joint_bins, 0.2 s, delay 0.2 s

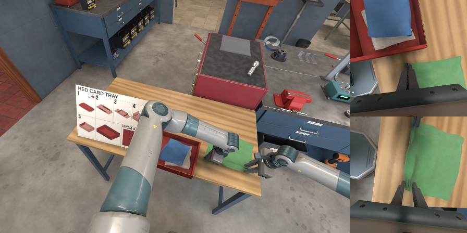R joints 78 41 -99 101 -104 62 -27, 615 -169 819, 11 20 -97, 99 0 12, 25. L joints 85 14 -111 93 75 -76 -10, 608 49 817, 12 16 -98, 99 -7 11, 2. Torso joints 731. Base. Camera 167 178 1650, 62 12 -78, 29 -95 8

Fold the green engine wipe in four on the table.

128 130 128 133 129 129 135 100 130 128 126 132 131 128 130 64 126 128 128 128
